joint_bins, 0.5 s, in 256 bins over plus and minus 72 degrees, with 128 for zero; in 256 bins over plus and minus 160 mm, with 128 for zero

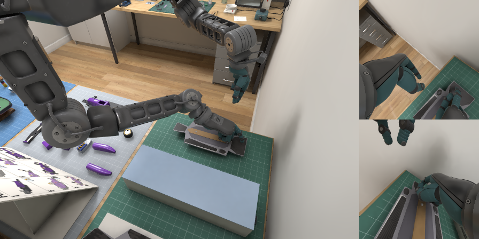R joints 5 10 -53 86 -40 -54 73, 454 -1 875, 26 0 -96, 96 -1 26, 0, tips 33 78 95, 25 103 124, 6 40 64, -10 38 58. L joints 19 27 -44 104 23 -98 121, 449 121 976, -4 -49 -87, -27 -83 48, 6, tips 15 -32 124, 15 -62 125, 6 -43 74, -10 -40 66. Torso joints 731. Base. Camera 468 -461 1470, -27 62 -74, 92 38 -2

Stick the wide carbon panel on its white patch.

121 132 127 136 125 125 129 0 128 128 128 130 133 127 128 128 128 128 128 128 127 146 112 153 111 122 117 16 128 128 128 128 128 128 128 128 128 128 128 128 128 128 128 128
